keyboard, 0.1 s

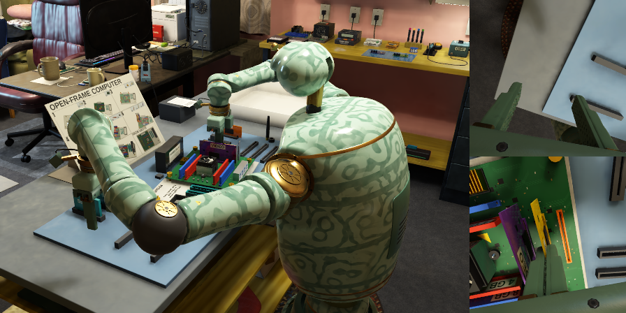R -41 691 1497, 0 100 2, 32 -2 95, 0. L -286 593 908, 0 100 0, 32 0 95, 63. Base. Camera 1595, 1 44 90, 100 -2 0

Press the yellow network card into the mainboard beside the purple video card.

R> r3 x1
